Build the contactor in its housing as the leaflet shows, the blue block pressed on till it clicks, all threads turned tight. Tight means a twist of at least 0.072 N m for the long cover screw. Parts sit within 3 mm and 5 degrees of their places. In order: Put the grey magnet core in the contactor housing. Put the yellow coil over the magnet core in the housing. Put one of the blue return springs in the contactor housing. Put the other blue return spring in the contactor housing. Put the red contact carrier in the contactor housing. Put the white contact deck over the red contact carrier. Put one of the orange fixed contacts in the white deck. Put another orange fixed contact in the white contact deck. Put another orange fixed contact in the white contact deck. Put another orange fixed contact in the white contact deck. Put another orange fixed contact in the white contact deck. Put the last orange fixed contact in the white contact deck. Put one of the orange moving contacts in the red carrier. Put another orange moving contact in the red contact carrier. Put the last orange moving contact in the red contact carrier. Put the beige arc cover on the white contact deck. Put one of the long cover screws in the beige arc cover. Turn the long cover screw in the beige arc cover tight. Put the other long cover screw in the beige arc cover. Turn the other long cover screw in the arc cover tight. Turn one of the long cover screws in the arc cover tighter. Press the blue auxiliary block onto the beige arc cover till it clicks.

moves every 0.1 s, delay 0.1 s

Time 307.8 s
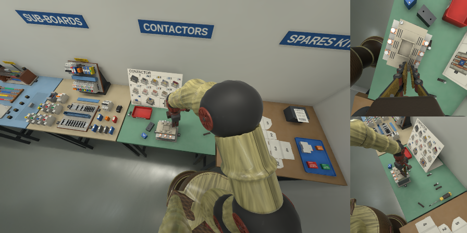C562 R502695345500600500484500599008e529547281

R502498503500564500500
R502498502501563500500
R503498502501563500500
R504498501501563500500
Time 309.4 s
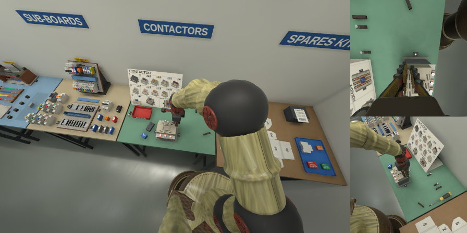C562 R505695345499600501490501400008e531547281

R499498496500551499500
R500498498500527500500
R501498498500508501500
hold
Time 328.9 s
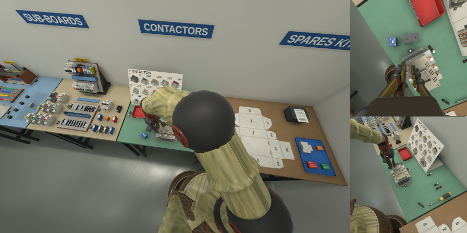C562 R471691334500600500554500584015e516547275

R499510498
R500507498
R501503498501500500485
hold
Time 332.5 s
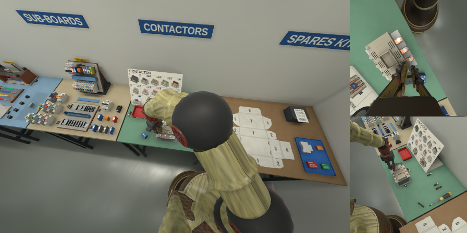C562 R473695333499600500440500420014e516548276

R501499499500497500500
R501498499500483500500
R501497500501467500500
R501498501501458500500
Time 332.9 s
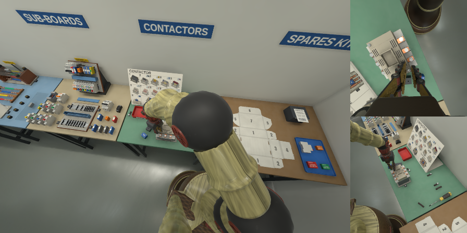C562 R474695333499600500452500412016e516548276

R501500501500459500484
R501500500500473500500
hold
hold
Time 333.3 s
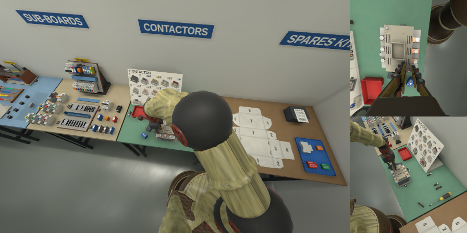C562 R474695333500600501496501400015e516549276

hold
R501499499500500500500
hold
hold
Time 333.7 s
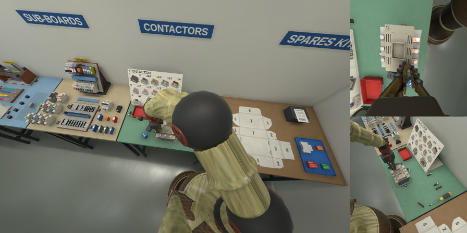C562 R474696333500600501497501400008e516549276

R501499499500502500500
R500499498500509500500
R500499498500516500500
R500499497500521500500
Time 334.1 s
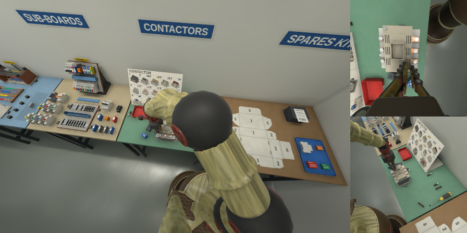C562 R474696333500600501489501401008e516549276

R500499497500522500500
R500499497500522500500
R500499497500521500500
R500499497500522500500
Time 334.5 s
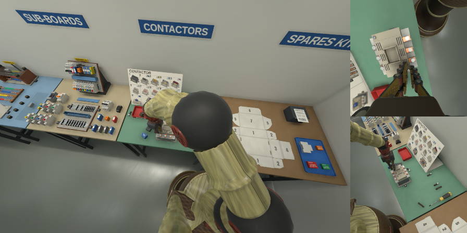C562 R474696333500600501461500408008e516548276

R500499498500521500500
R500499498500514500500
hold
hold
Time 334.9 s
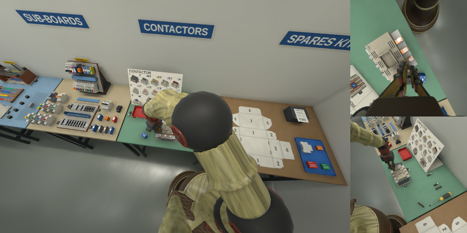C562 R473696332500600501441500420008e516548276

hold
R501499499500500500510
R501499499500500500508
hold
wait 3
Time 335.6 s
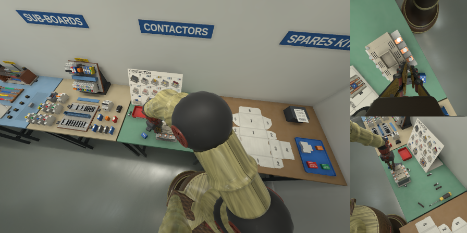C562 R474696333500600500440500420011e516548276

hold
hold
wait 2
R500492498500497500500
R498485499500492500500
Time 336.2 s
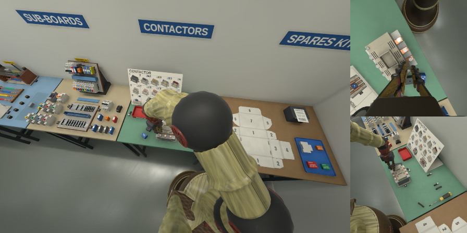C562 R473695333500600500440500420015e516548276

R493482499500480500500
R490486499500469500528
R487493499500462500500
R487498500500459500500
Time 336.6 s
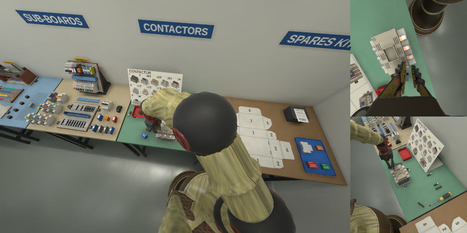C562 R471691332500600500462500408016e516546274

R487501500500458500500
R487501500500459501500
R488501499500459501500
R488502498500459500500
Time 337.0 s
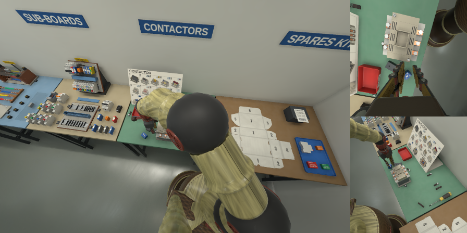C562 R466691333500600500518500402029e513548274

R487503499500458500500
R487505499500458500500
R487506499500459500500
R487506499500459500500
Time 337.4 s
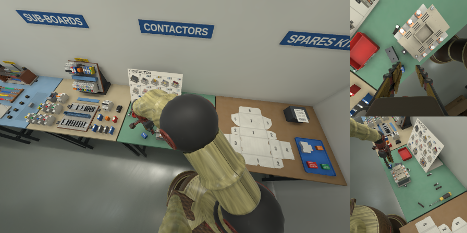C562 R461693333500600500569500427044e510550276

R487507499500459501500
R488508500500459501500
R488509499500459501500
R487510499500458500500
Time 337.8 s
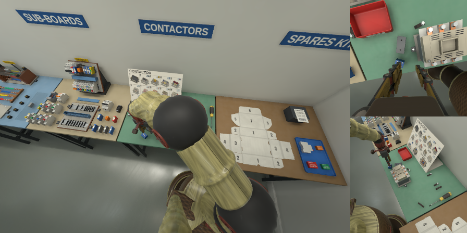C562 R456696333500600500595500469044e506554277

R487511499500458500500
R487512500500459500500
R488511500500459501500
R488511499501460501500
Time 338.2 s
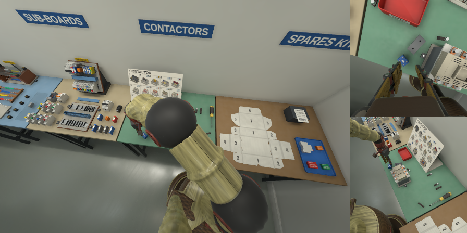C562 R451701333501600500597499526044e502558280

R489512499501465501500
R491513498500471501500
R495513499500482501500
R498511499500492500500
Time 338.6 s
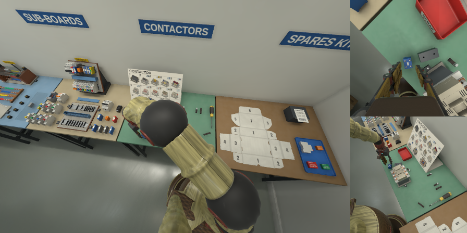C562 R446706333500600500571500571044e498562281

R501506499
hold
hold
hold
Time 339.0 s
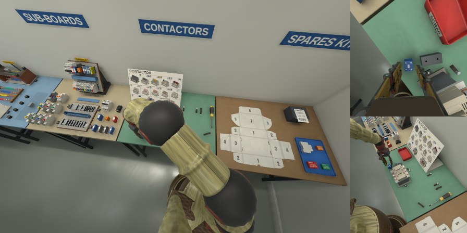C562 R445710333500600500562500578044e496565282

hold
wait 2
R500499499
hold
hold
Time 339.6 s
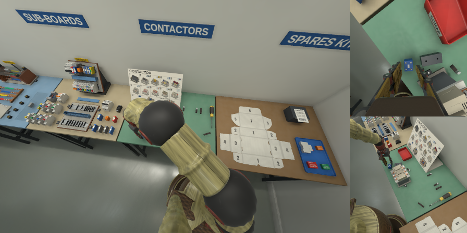C562 R445710333500600500562500578044e496565282

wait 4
R501504498
R501509498
R501515498
R500516499
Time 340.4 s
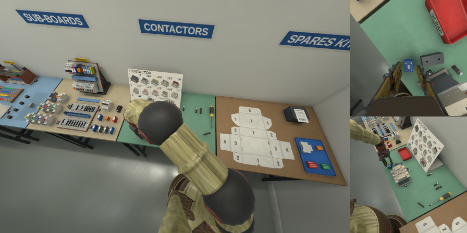C562 R445713333500600500562500578044e496566283

R500514499
R501509499
R500502499
hold
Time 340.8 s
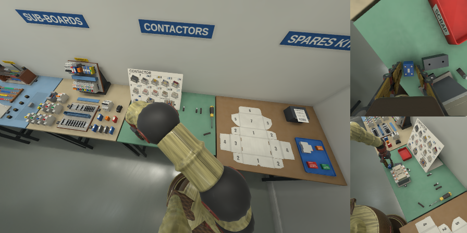C562 R445719333500600500562500578044e494570285

hold
R501498499501499500478
hold
R501498499500500500500
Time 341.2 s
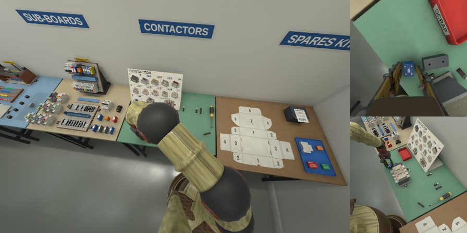C562 R445719333500600500562500579044e494570285

hold
hold
hold
hold
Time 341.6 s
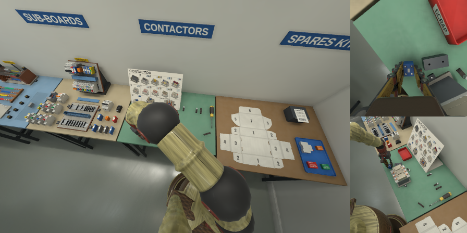C562 R445719333500600500562500579030e494570285

hold
R501495498
R501488498500500500490
R506477500500498500500
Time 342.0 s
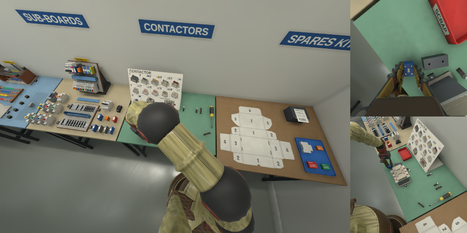C562 R445718333500600500562500579029e494570285

R514466501500495500500
R523458502500492500500
R528454503500491500500
R531455503500490500500
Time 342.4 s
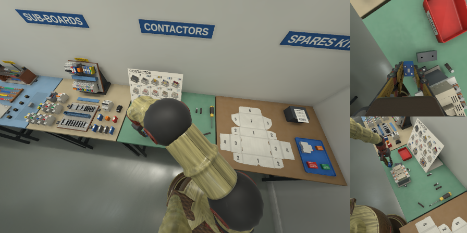C562 R451705334499600501556500583029e500561281

R534457504500488499500
R538462504500487499500
R543468506500485499500
R547476506500484499500
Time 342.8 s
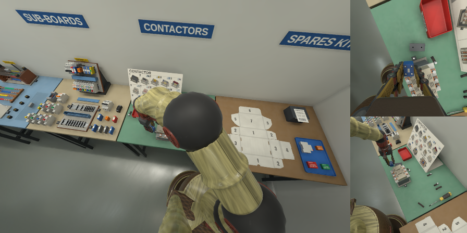C562 R465689336499600501541499591029e512549276

R549484506500483499500
R545492505500485499500
R538499504500487499500
R525503502500491499500
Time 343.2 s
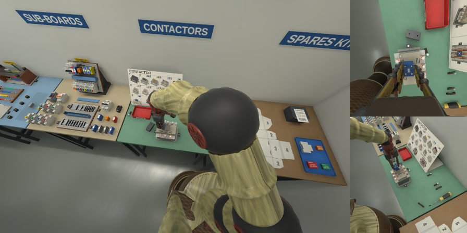C562 R483684339499600501521499598029e523543273

R512507500
R503506499
R500503499
hold
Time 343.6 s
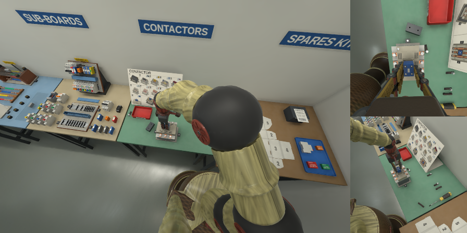C562 R488687339500600500515500599029e525544274

hold
hold
hold
hold
R501499498
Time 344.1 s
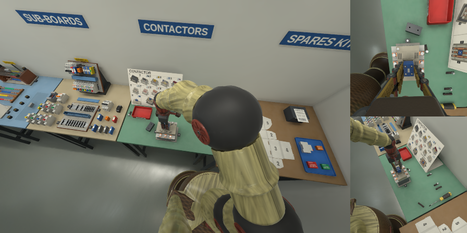C562 R488687340500600501515499599029e525544275

R501501498
R501503498
R501504499
R501505499
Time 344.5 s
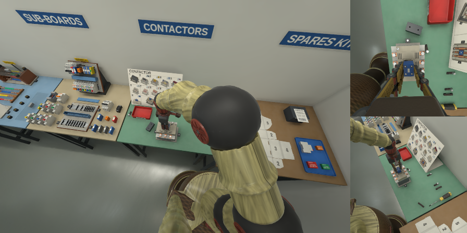C562 R488688339500600500515500599029e525544275

R501505498
R501504498
R501504498
hold
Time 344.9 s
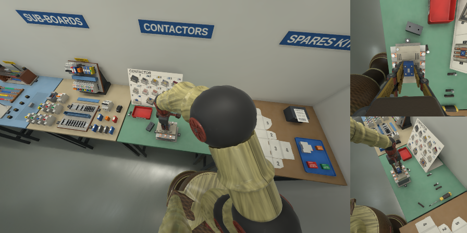C562 R488691340500600501515499599029e524545276

hold
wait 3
R501503498
R501507498
R501510498
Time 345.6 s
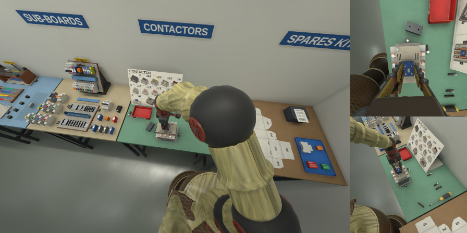C562 R488691340500600501515499599029e524545277

R501513498
R502513499
hold
hold
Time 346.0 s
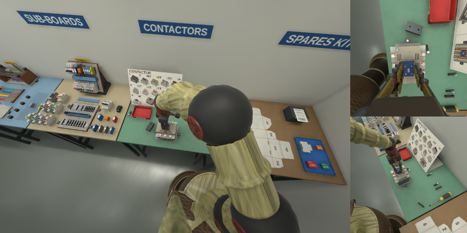C561 R487691341500600501515499599029e523546279

R502508498
R502504498
R502500498
R502497498
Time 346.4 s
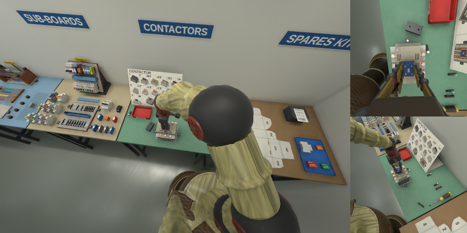C561 R487691340500600501515499599029e523546278

hold
hold
hold
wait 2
R502497499500500500513
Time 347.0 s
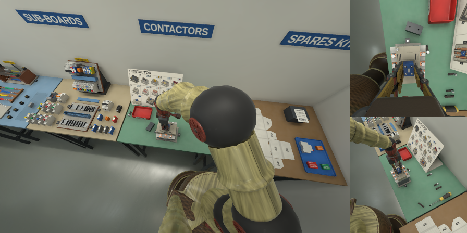C562 R488691339500600501515499599029e524545276

hold
hold
hold
hold
hold
